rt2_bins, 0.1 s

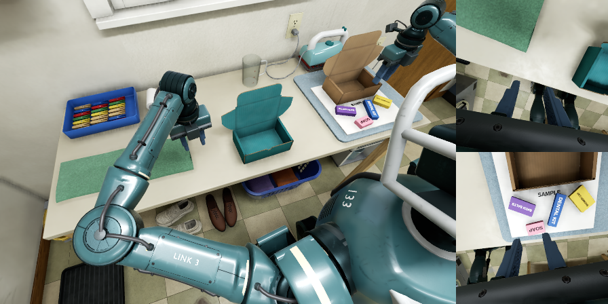R 431 -423 215, 0 1 -100, -2 -100 -1, 34. L 459 274 200, 1 -1 -100, -1 -100 1, 40. Base. Camera 86 319 705, 50 -21 -84, -41 -91 -2

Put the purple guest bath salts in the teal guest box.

0 131 129 117 128 128 147 125 128 128 128 128 128 128 162 128 128 128
